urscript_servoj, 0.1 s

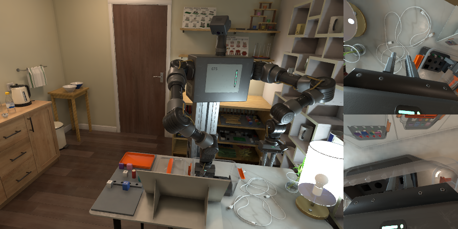R joints 64 14 -124 96 -53 -29 7, 346 -147 58, -1 -3 -100, -28 -96 4, 13. L joints 87 23 -118 111 -60 -17 -17, 448 158 233, 8 -5 -100, -23 -97 3, 26. Torso joints 922. Base. Camera 1248 -516 838, -92 18 -36, 18 98 3
servoj([1.1102, 0.2515, -2.1709, 1.6758, -0.9307, -0.5095, 0.1145]) # right
rq_move(225) # right
servoj([1.5192, 0.3942, -2.0633, 1.9452, -1.0479, -0.3028, -0.3047]) # left
rq_move(194) # left
set_torso([0.922])
set_base([0.000, 0.000, 0.0000])

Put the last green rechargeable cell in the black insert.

servoj([1.1101, 0.2513, -2.1708, 1.6743, -0.9302, -0.5084, 0.1135]) # right
rq_move(201) # right
set_base([0.000, 0.000, -0.0001])
